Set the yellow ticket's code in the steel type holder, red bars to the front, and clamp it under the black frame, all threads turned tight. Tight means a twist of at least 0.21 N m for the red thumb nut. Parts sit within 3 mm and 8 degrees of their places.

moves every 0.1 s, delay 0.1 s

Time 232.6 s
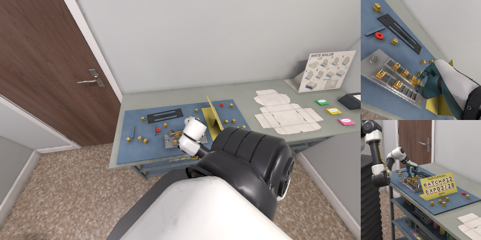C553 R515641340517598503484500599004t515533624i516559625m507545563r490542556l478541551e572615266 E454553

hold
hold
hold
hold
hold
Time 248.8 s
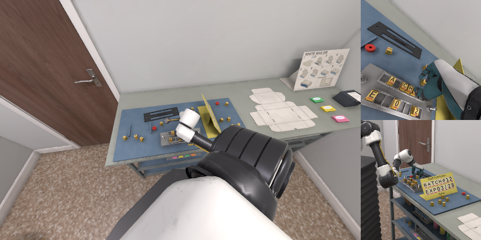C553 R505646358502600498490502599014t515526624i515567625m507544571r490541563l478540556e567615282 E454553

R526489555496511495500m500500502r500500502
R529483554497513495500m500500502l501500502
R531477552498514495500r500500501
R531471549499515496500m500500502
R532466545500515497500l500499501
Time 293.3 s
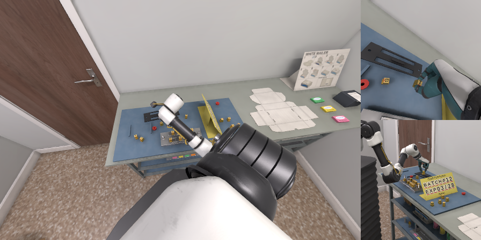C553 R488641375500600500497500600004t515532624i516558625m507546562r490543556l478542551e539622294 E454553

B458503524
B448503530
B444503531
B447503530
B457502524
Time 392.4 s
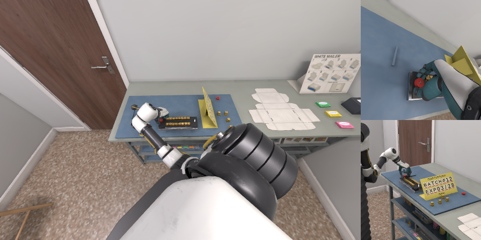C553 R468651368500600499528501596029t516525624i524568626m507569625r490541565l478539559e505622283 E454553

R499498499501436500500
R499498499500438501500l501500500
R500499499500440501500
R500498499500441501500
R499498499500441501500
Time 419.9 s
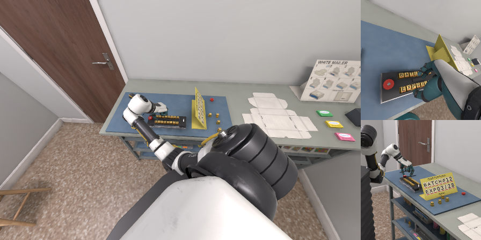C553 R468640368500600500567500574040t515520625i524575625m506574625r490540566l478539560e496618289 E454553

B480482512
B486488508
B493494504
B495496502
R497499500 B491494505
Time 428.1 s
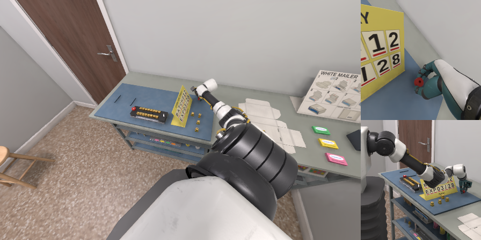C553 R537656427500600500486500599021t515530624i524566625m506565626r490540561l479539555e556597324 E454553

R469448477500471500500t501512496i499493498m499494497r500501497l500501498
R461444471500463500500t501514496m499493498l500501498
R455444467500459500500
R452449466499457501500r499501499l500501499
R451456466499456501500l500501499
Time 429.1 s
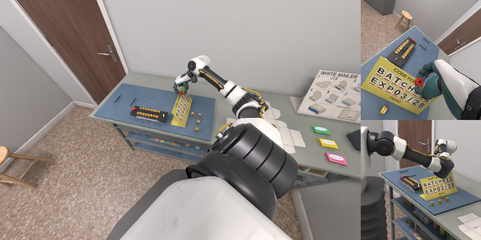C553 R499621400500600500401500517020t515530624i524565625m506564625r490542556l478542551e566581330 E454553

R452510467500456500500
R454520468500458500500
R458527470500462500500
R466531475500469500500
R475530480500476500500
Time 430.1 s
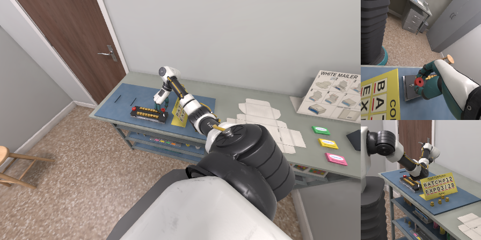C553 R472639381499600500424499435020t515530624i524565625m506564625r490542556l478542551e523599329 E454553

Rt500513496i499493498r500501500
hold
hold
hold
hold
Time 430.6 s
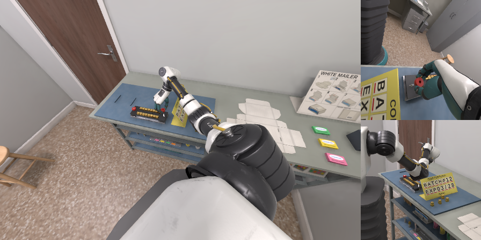C553 R472639381499600500424499435020t515530624i524565625m506564625r490543556l478542551e522599329 E454553

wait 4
R501498499
hold
hold
R500498498
hold
R500500498501500500500
R500504498
R501508498
R500512498501500500500
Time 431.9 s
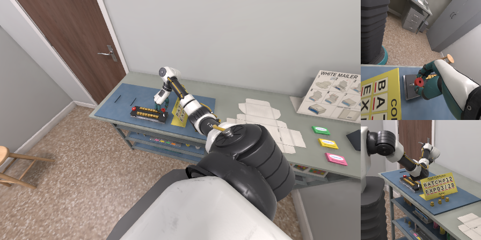C553 R472639381499600500424500435020t515530624i524565625m506564625r490543556l478542551e523599329 E454553

R500512499
R500510498
R501506499
R500503498
R500502499
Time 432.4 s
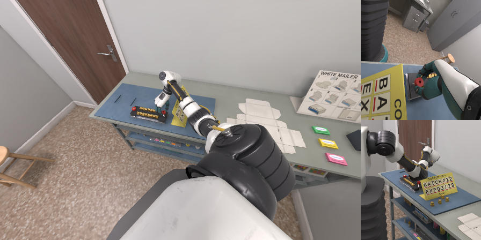C553 R472646381500600501424500435020t515530624i524565625m506564625r490543556l478542551e522600327 E454553

R500501498
R500501498
R500501498
hold
hold
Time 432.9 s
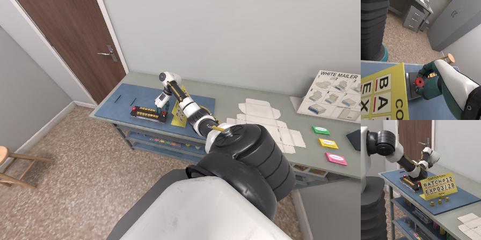C553 R472647381499600501424500435020t515530624i524565625m506564625r490543556l478542551e522600327 E454553

R500497498
R500492498
R500486499
R500481499
R500481498
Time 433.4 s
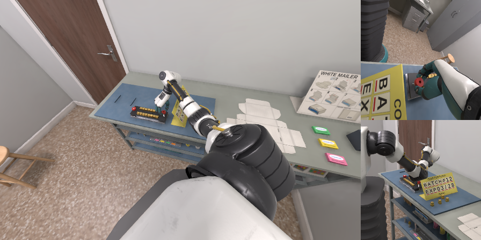C553 R472644381499600501424500435020t515530624i524565625m506564625r490543556l478542551e522600327 E454553

R501484498
R501489498
R500492499
hold
hold
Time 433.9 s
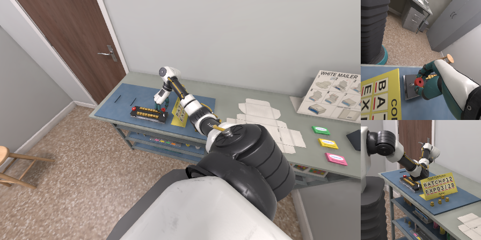C553 R472639381499600501424500435020t515530624i524565625m506564625r490543556l478542551e523599329 E454553

R500498498
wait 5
R500502498
R499507498
R499512498
R499514499
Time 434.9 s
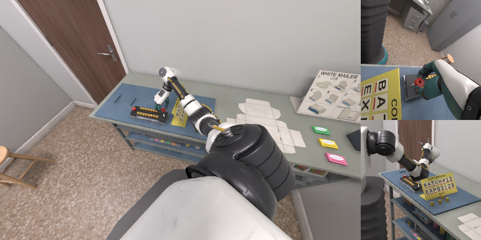C553 R472639381499600501424500435020t515530624i524565625m506564625r490543556l478542551e523599328 E454553

R500512499
R501508498
R500504498
R500503499
R499502499
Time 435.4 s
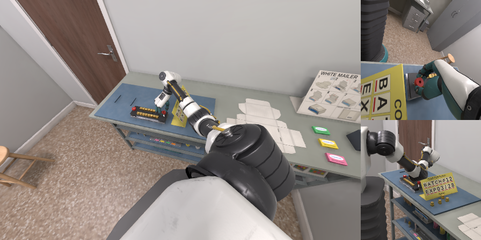C553 R472646381500600501424500435020t515530624i524565625m506564625r490543556l478542551e522600327 E454553

R500502498t501513497m501493497
hold
R501501498
hold
hold
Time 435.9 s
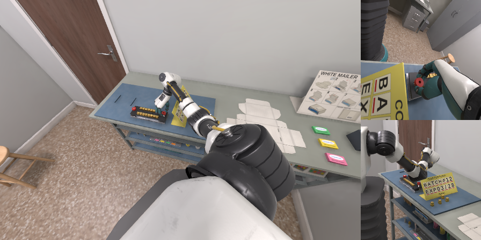C553 R472647381499600501424500435020t515529624i524565625m507564625r490543556l478542551e522600327 E454553

hold
R500501499
R500504499
R501506498
R501505498
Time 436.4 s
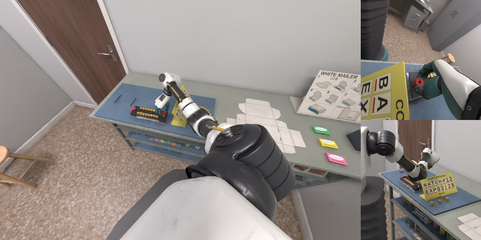C553 R472648381499600501424500435020t515529624i524565625m507564625r490543556l478542551e521600327 E454553

R501503498
R500501499
hold
R501498499500501500500
R501498498500508500500
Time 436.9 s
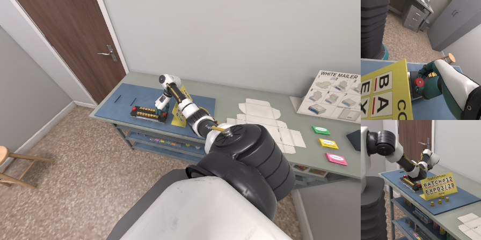C553 R472651381499600501424500435020t514530624i524565625m507565625r490543556l478542551e521601327 E454553

R501499498500517500500t503513496m499492497
R501499498500534500500
R501499498500549500500
R502498498499557500500
R501498498499557501500
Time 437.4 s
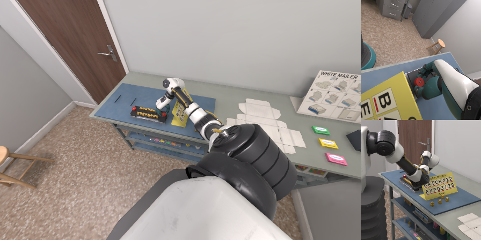C553 R472651381500600501408501461020t515530624i524565625m506565625r490543556l478542551e533606322 E454553

R500499498499557501500
R500498497500557500500
R500498497500558500500
R499498498500559500500
R499498498500560500500
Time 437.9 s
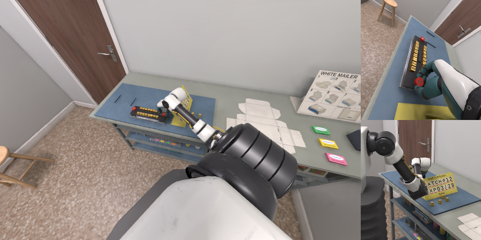C553 R472651381500600499419500559020t516530624i524566625m506565625r490543556l478542551e540616306 E454553

R499498498500563499500
R499498499501565499500
R499498499501566499500
R499498499501564499500
R499497499500549499500
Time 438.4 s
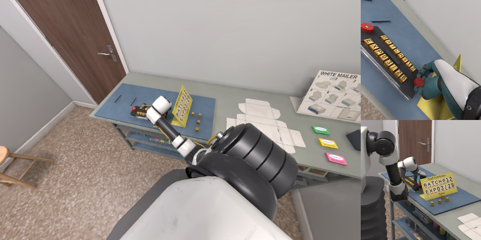C553 R472651381499600499497501600020t516530624i524565625m506564625r490543556l478542551e516622293 E454553

R499497499500533499500t500510498i499494499m500495498
R500497499500516499500t500503499i500498499m500498499
Rt501499500i500502500m500501500
Rt501498500i500504500m500503500
hold
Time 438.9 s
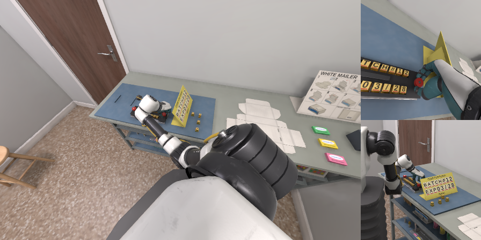C553 R472650381500600500556500583022t515528624i524565625m506565625r490543556l478542551e504618295 E454553

hold
Ri500499500
hold
R500499499
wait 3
R500498499500493500500
R500498499500482501500
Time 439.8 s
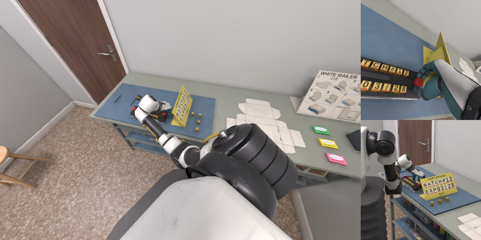C553 R472650381500600500556500583026t516526624i524567625m506567625r490543556l478542551e504618296 E454553

R501499499500464501500
R501499498500449501500
R501498498501440500500
R500497499501436500500
R499497499501438501500
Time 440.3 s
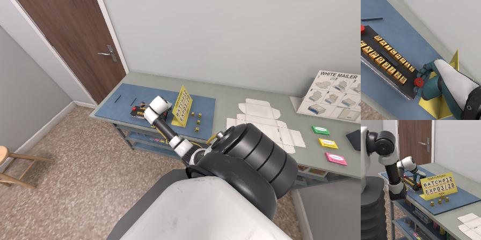C553 R472651381500600499498501600026t516526624i524567625m506567625r490543556l478542551e519622294 E454553

R499498499500440501500
R499498498500442501500
R499498499500442501500
R499498499499443501500
R500497499499443501500
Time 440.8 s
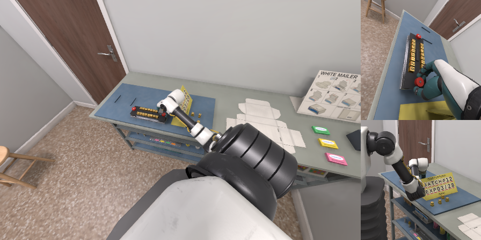C553 R472651381501600500415501553026t516526624i524568625m506567625r490543556l478542551e540616307 E454553

R500497499499444501500
R500497500500443501500
R499497500500443501500
R499497499500443501500m500499500
R499497499500446500500t499502500i500498500m500498500r500498505l501498504
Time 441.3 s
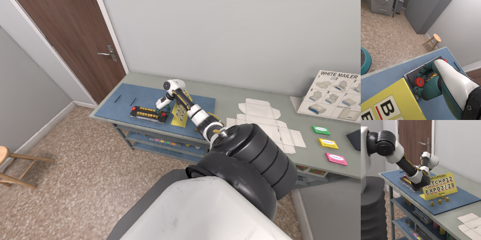C553 R472651381501600500404501472026t516526624i524567625m506568625r490543556l478542551e530605323 E454553

R499498498500455500500t499505500i500495500m500495500r500497510l501497509
R500497498500467499500m501500500r500498509
R501497498500481499500t499502500i499500500m500500499
Rt500507498i499498499m500498499r500501500l500501500
R500498498501503500500t500512496i499496498m499494498r500500497l500500497
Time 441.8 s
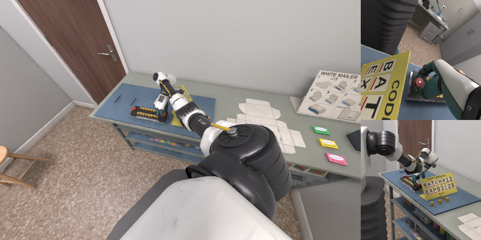C553 R472650381500600499449500414023t516528625i524565626m507566625r490540566l479539560e508593331 E454553

R500498498501513500500t501514496i499494498m500493498l501500497
R500498498500527500500t501514496i499493498m500493498r500500497l501500497
R500498498500541500500r500500497l501501497
R500498498500551500500
R500498498500555500500r500500497l500500498
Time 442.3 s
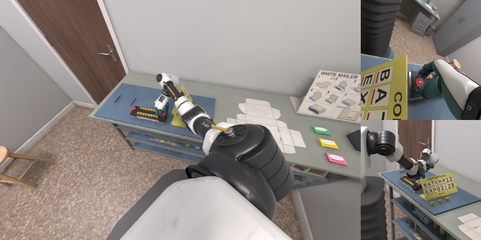C553 R472651381501600500426501432020t516530624i524565625m506565625r490540562l479539556e518599327 E454553

R500498498500557501500l500500498
R500498498500557501500r500501497l500500498
R500498498500557500500
R499498499500556500500
R499498499500557500500r499501499l500501499
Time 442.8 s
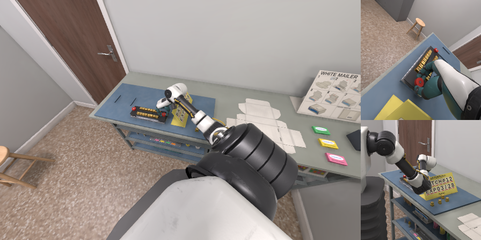C553 R472651381500600499401501517020t515530624i524565625m506565625r490541558l479540552e541611314 E454553

R499498499501558500500
R499499499501559500500
R499499500500560499500r500501499l500501499
R500499500500562499500
R500499500499563498500
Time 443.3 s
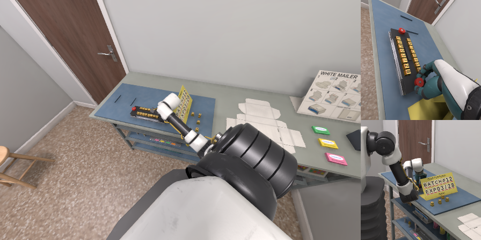C553 R472651381498600500456500590020t515530624i524565625m506565625r490542557l478541551e530621297 E454553

R500499500500564498500
R499498500500557498500
R500498499500543499500
R500498499500526499500t501508498i499497499m500497499
R501498499500512499500t500501500i500499500m500499500
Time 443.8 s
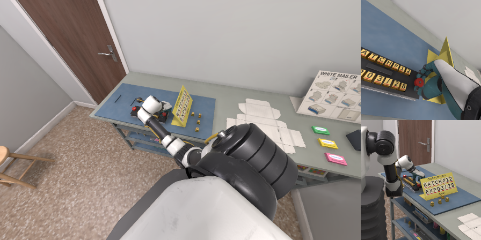C553 R472651381499600500547500588020t516529624i524564625m506565625r490542556l478542551e507620295 E454553

Rt500498500i500502500m500502500
Rt500498500i500503500m500503500
Ri500503500
Ri500501500
hold
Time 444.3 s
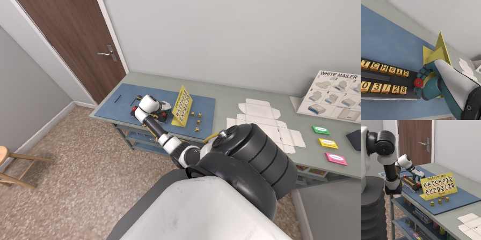C553 R472651381500600500556500583027t516526625i524567625m506567625r490542556l478542551e504618296 E454553

hold
Rt501500500
hold
R499499499
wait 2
Rt499500500r500499502l500499501
Ri500501500r500497503l501497503
Rm500501500r500499506l501498505
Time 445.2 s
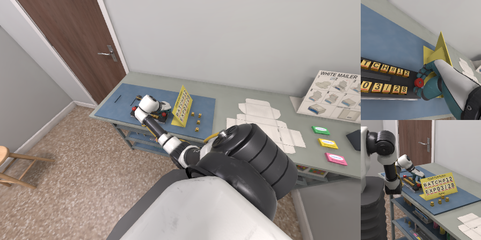C553 R472651381500600500556500583027t516526625i524567625m506568625r490542556l478541551e504618296 E454553

R500498499500496501500r500499504
R500498499500489501500r500500503l500500502
R500498499500476500500r500500502l500500502
R500498498500458500500r500500502
R501499498500445500500r500500502
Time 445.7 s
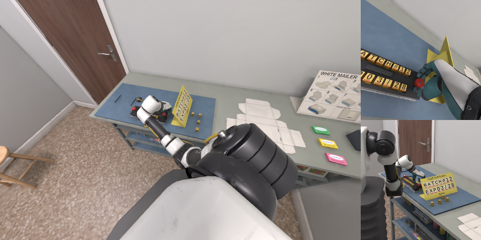C553 R472651381500600500544500590028t516526625i524568625m507568625r490540562l478539556e507620295 E454553

R501498498501439500500r500500502l500500502
R500497499501438501500r500500502
R500497499500438501500r500500502
R500498499500439501500l501500501
R499498499500441501500
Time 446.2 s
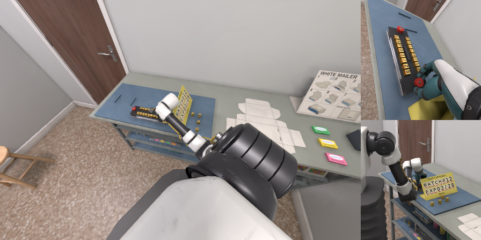C553 R472651381501600500442501582028t516526625i524568625m507569625r490540566l478539559e531621298 E454553

R499498499500442501500
R499497499500442501500
R500498499499443501500
R499497500499443501500
R499497500499443500500
